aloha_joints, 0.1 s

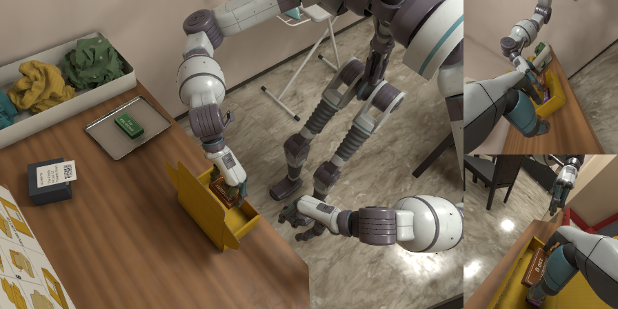R joints 78 32 -66 97 79 -64 -39, 681 33 901, 11 0 -99, -2 100 0, 65, tips 22 0 153, 21 114 155, 9 56 79. L joints 36 52 -15 113 88 -63 -61, 629 254 945, 35 -16 -92, -13 97 -22, 28, tips 21 -25 153, 22 -91 154, 9 -55 93. Torso joints 495. Base. Camera 1103 406 1895, -43 -38 -82, -76 64 10
[0.631, 0.913, -0.258, 1.979, 1.534, -1.106, -1.070, 0.23, 0.021, -0.025, 0.153, 0.022, -0.091, 0.154, 0.009, -0.055, 0.093, 1.354, 0.553, -1.150, 1.693, 1.384, -1.118, -0.673, 0.55, 0.022, 0.000, 0.153, 0.021, 0.114, 0.155, 0.009, 0.056, 0.079, 0.495, 0.000, 0.000, 0.000]

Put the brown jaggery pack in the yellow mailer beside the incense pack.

[0.631, 0.913, -0.258, 1.979, 1.533, -1.105, -1.069, 0.23, 0.022, -0.025, 0.153, 0.022, -0.091, 0.154, 0.009, -0.055, 0.092, 1.348, 0.554, -1.151, 1.690, 1.382, -1.113, -0.679, 0.42, 0.022, 0.010, 0.154, 0.022, 0.104, 0.155, 0.009, 0.056, 0.079, 0.495, 0.000, 0.000, 0.000]
